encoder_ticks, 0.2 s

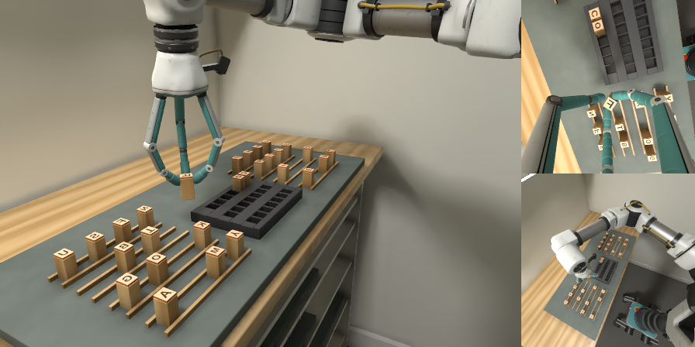R joints 97 28 -84 96 -95 100 112, 533 -49 116, 11 -10 -99, -69 70 -15, 17, tips 0 -13 198, 14 6 199, -15 7 199. Torso joints 306. Base. Camera 154 386 339, 45 -82 -36, -88 -48 -1
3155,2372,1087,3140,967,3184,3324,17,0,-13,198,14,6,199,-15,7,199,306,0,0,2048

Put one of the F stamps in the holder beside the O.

3150,2454,1099,3208,964,3137,2933,2,0,-13,198,9,6,197,-10,6,197,306,0,0,2048
